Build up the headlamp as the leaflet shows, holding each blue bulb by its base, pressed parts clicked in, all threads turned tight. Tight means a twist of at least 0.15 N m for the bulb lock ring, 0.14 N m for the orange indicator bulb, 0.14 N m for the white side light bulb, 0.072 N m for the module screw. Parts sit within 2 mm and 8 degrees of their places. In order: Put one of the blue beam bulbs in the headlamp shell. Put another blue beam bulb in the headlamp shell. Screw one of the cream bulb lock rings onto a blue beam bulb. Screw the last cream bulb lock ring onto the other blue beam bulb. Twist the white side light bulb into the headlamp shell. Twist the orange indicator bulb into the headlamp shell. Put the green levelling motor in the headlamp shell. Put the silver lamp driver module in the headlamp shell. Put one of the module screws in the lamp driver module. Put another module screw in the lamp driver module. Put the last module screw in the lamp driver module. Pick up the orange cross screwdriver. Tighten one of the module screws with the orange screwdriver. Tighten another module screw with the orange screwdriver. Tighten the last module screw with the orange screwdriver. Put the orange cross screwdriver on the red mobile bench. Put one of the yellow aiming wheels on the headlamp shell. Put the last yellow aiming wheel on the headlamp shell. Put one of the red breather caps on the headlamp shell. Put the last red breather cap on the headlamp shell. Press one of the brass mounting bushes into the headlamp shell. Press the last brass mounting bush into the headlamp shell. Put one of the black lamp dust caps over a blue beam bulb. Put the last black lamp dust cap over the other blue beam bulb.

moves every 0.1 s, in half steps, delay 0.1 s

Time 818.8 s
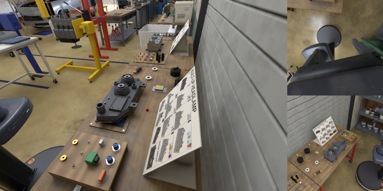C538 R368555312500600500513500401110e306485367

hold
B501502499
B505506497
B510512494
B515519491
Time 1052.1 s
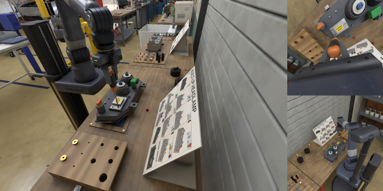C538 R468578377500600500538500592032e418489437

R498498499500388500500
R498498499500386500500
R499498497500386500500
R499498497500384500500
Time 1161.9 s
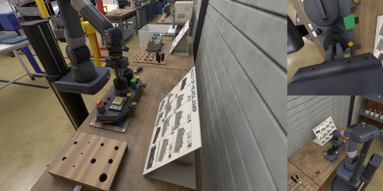C538 R468601416500600500597500475011e415486449

hold
R500506500
R500498500
R500496500
hold
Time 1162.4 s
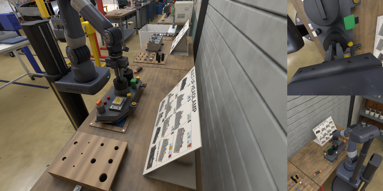C538 R468601416500600500597500475011e414486449

hold
hold
R500500500500500500510
hold
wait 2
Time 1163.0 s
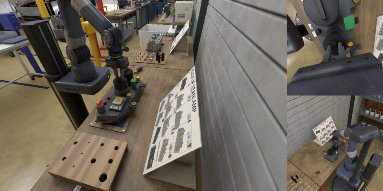C538 R468601416500600500597500475021e414486449

R498500499
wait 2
R498476499
R496450500500500500510
R486428503
R471420508500500500529
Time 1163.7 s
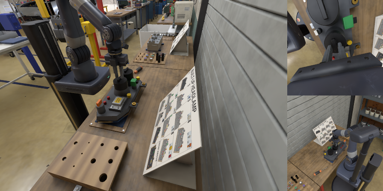C538 R467594416500600500597500475026e408485453

R452420513
R440426515500500500519
R450446513
R467466507501500503503
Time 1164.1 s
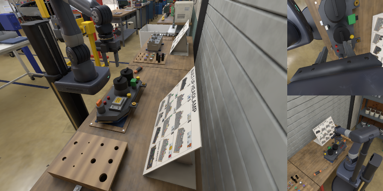C538 R456577419501600499597499475058e391485464

R484482502
R493492502
R497498501
R498500499
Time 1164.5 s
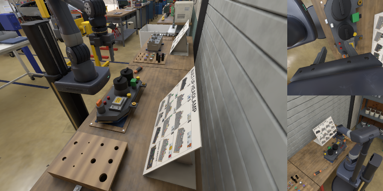C538 R453573420500600500597500475060e389486466

hold
hold
hold
hold
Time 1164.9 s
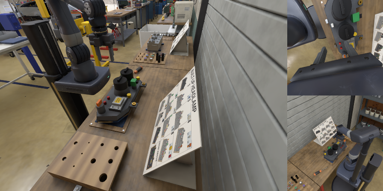C538 R453573420500600500597500475060e389486466

hold
hold
hold
hold
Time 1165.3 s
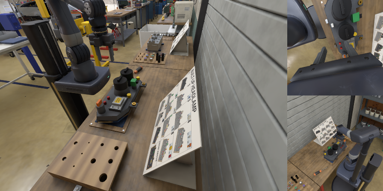C538 R453573420500600500597500475060e389486466

done
